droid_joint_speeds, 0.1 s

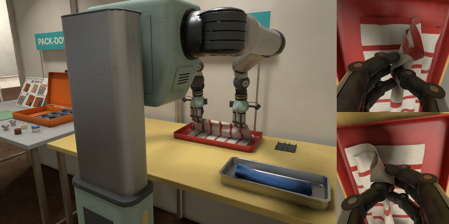R joints 88 12 -113 59 -64 4 -41, 674 -117 898, 13 0 -99, -99 -2 -13, 0, tips 0 -8 145, 23 -2 144, 0 8 148, -23 -5 143. L joints 89 12 -115 60 -63 5 -38, 673 122 898, 13 1 -99, 99 1 13, 1, tips 0 9 145, 23 1 145, 0 -9 148, -23 1 144. Torso joints 808. Base. Camera -531 -471 1281, 81 54 -24, 55 -84 -2

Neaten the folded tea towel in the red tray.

[-0.16, 0.06, -0.01, 0.12, 0.08, -0.10, 0.06, 1.00, 0.000, 0.000, 0.000, 0.000, 0.000, 0.000, 0.000, 0.000, 0.000, 0.000, 0.000, 0.000, -0.18, -0.16, -0.09, -0.22, -0.04, 0.07, -0.05, 1.00, 0.000, 0.000, 0.000, 0.000, 0.000, 0.000, 0.000, 0.000, 0.000, 0.000, 0.000, 0.000, 0.001, 0.000, 0.000, 0.00]
